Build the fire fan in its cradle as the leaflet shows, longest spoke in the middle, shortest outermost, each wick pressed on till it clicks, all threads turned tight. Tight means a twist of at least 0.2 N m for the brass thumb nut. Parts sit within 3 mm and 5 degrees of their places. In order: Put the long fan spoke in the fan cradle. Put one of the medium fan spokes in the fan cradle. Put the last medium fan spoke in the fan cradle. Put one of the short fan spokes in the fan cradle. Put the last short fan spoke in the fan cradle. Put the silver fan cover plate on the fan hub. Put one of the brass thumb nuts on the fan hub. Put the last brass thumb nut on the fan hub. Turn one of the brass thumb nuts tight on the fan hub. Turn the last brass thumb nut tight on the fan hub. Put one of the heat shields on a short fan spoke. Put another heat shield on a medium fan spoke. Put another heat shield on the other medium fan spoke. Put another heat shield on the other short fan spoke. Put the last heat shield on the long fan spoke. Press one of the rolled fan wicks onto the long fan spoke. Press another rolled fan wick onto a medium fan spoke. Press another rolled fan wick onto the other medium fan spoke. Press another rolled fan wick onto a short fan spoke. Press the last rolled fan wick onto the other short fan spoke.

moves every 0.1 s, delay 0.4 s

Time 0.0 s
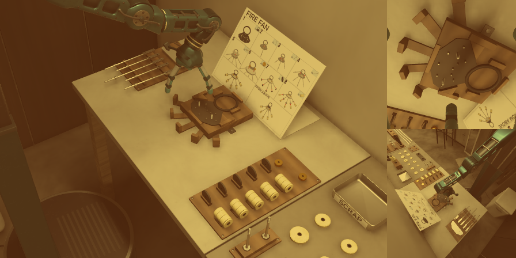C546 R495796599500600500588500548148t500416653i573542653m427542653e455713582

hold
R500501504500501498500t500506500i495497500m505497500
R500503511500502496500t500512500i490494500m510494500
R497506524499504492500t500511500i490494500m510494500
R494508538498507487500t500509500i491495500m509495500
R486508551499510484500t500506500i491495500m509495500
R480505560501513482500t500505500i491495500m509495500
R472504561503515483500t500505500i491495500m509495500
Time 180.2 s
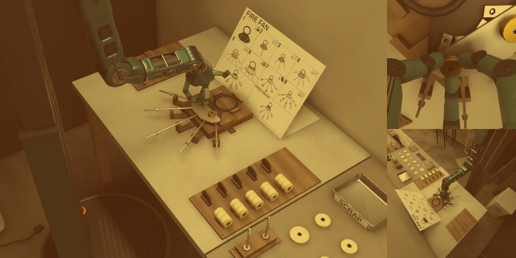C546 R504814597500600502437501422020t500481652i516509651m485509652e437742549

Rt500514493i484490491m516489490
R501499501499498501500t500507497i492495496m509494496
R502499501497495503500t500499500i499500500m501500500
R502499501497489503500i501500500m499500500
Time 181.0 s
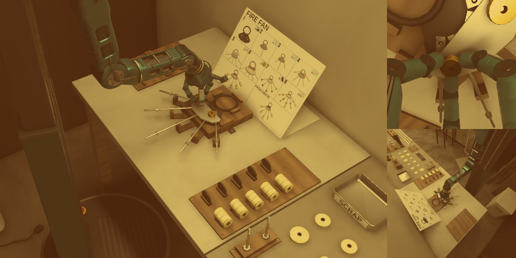C546 R504814597501600501428501431023t500480652i518510652m483510653e438742549

R500500499500444501500
R501500500500439501500t500499500i501501500m498501500
R501500500500438500500i502501501m498501501
R500500500500438501500
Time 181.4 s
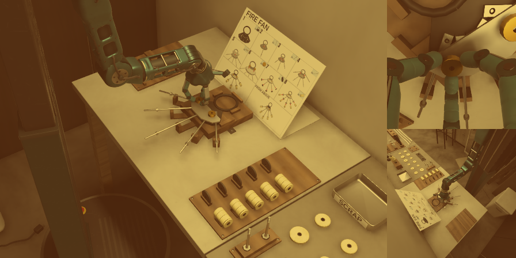C546 R504814597500600500462500407027t500477652i519511652m482511652e442741551

R500500500500437501500t500499501
R500500500499437501500
R499500499499437501500
R499500499499438501500
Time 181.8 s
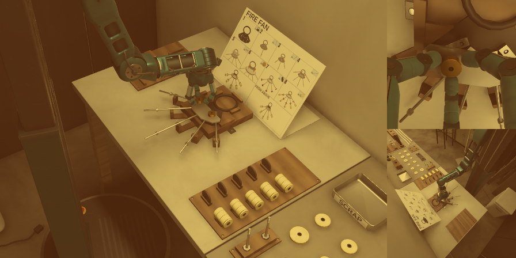C546 R505814597501600500545500410030t500476652i520512652m480512652e456738556

R500500499499438500500
R500499500499438500500
R499499500499437500500
R499499500499437500500
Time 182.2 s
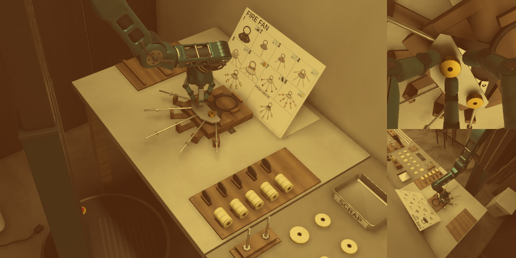C546 R505814597500600501598500478032t500476653i521512652m479512653e469730566

R499500499499437499500
R500500500499438499500
R499500500499438499500
R500500500499438499500
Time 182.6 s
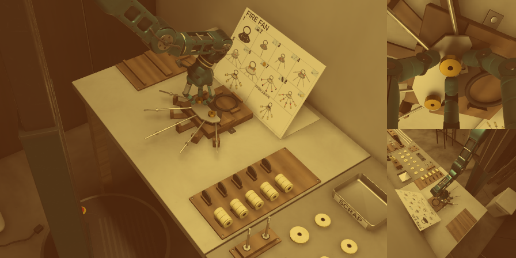C546 R505814598500600502579499561032t500476653i521512652m479512653e470727574

R500501499500438499500
R500500499500438499500
R499500499500438499500
R499500500500438499500
